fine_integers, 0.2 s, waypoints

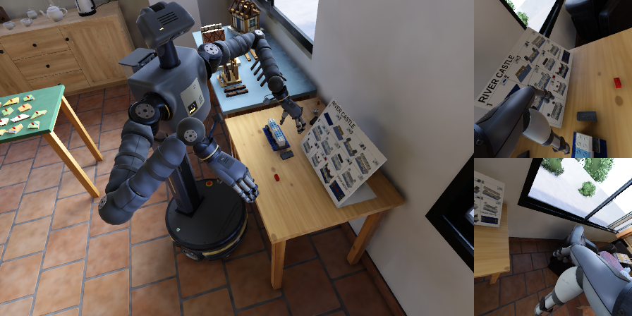R 469 -318 421, 0 0 -100, 100 0 0, 96, tips 15 -12 123, 21 106 124, 4 106 125, -13 107 122, -28 104 102. L 451 273 166, -2 0 -100, -98 21 1, 92, tips 15 7 125, 24 -100 126, 6 -100 125, -10 -41 64, -21 -39 58. Base. Camera 738 -739 1075, -35 58 -73, 90 44 -8
46949,-31762,42058,-22210,-22215,1,9600,1494,-1204,12306,2111,10565,12424,395,10633,12532,-1254,10669,12163,-2814,10436,10223,45078,27342,16590,19626,-24354,-119,9175,1461,679,12460,2377,-9987,12576,644,-10006,12532,-1017,-4122,6445,-2140,-3926,5790,0,0,0

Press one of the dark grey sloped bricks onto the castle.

46986,-31785,42034,-22207,-22222,-1,9600,1492,-1200,12307,2112,10562,12425,393,10631,12533,-1256,10666,12164,-2815,10434,10224,45783,25070,16678,15848,-27052,-55,9161,1470,668,12464,2371,-9980,12579,640,-10028,12531,-1017,-4022,6545,-2178,-3946,5919,-1,0,4
